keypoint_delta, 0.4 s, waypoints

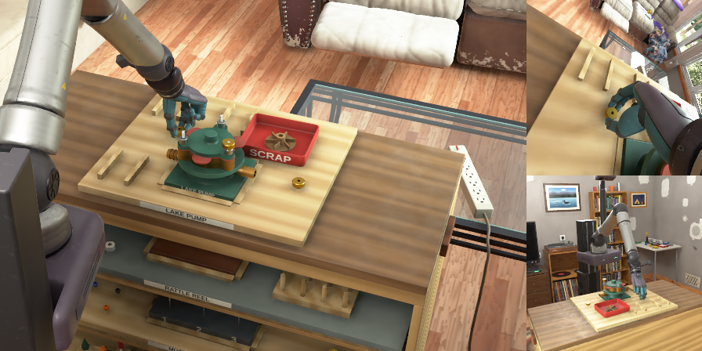R -147 1073 1606, -5 100 -8, 54 9 84, 20, tips 15 30 123, 24 66 125, 6 64 125, -10 41 64, -21 40 58. Camera 1107, 2 60 80, 100 -3 0

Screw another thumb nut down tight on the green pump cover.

R500500500508501512492498487t501514496i499490497m500492497r500500495l500500496
